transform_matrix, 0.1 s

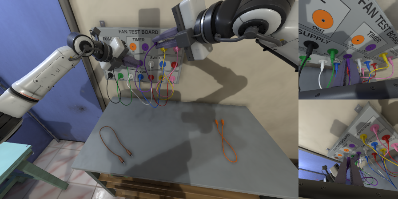R 567 -31 414, 77 54 -34, -6 -47 -88, 11. L 688 61 288, 64 -58 -50, -8 -70 71, 11. Base. Head 0 40. Camera 155 0 503, 77 0 -64, 0 -100 0
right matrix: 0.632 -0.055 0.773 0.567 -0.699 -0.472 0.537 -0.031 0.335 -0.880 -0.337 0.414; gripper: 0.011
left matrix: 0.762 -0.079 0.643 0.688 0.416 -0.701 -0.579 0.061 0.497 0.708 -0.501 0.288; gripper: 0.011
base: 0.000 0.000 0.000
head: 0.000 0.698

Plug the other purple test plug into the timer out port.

right matrix: 0.632 -0.056 0.773 0.567 -0.699 -0.472 0.538 -0.031 0.335 -0.880 -0.337 0.414; gripper: 0.001
left matrix: 0.753 -0.078 0.653 0.698 0.423 -0.703 -0.572 0.060 0.504 0.707 -0.496 0.288; gripper: 0.000
